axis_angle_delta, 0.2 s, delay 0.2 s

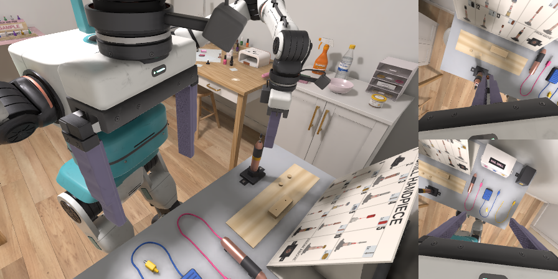R 388 -208 355, 0 0 -100, 0 -100 0, 128. L 444 174 190, 1 0 -100, 27 -96 1, 8. Base. Camera 556 -362 588, -39 69 -61, 85 52 4

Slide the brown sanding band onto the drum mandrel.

right position: 0.0 0.0 0.1; rotation: -0.69 -0.68 0.27 0.1
left position: -2.9 3.6 2.0; rotation: 0.04 0.05 1.00 8.9; gripper: 0.7
